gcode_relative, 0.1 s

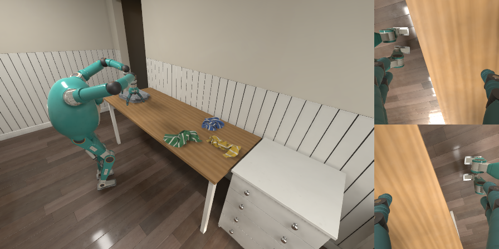R 451 -171 1062, 0 0 -100, -100 1 0, 126, tips 0 -75 146, 12 74 147, -12 74 146. L 457 133 1064, 0 -1 -100, 100 -1 0, 126, tips 0 75 145, 12 -74 146, -12 -74 147. Base. Camera 203 -1565 1666, 43 74 -52, 88 -48 5

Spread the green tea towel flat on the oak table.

M100 (base) 6.0 -17.5 0.4
